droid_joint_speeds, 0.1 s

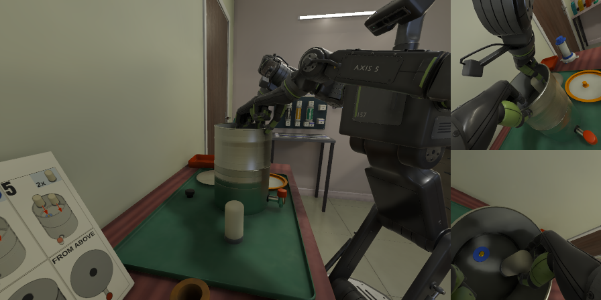R joints 116 31 -114 111 76 -94 123, 485 -168 250, 0 0 -100, 69 -73 0, 28, tips 8 16 124, 16 73 125, 7 45 62, -10 43 56, -22 42 51. L joints 85 32 -76 104 84 -50 5, 480 -40 281, 10 -24 -97, -37 89 -26, 0, tips 15 -41 124, 17 -53 125, 6 -45 62, -10 -43 56, -22 -42 51. Torso joints 466. Base. Camera 766 503 359, -28 -93 -23, -96 28 1

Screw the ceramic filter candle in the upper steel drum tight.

[0.00, 0.00, -0.04, 0.08, -0.11, 0.01, -0.02, 0.87, -0.025, -0.032, 0.012, 0.007, 0.021, 0.010, 0.000, 0.000, 0.000, 0.000, 0.000, 0.000, 0.000, 0.000, 0.000, 0.00, 0.00, 0.00, 0.00, 0.00, 0.00, 0.00, 1.00, 0.000, 0.000, 0.000, 0.000, 0.000, 0.000, 0.000, 0.000, 0.000, 0.000, 0.000, 0.000, 0.000, 0.000, 0.000, 0.000, 0.000, 0.000, 0.00]
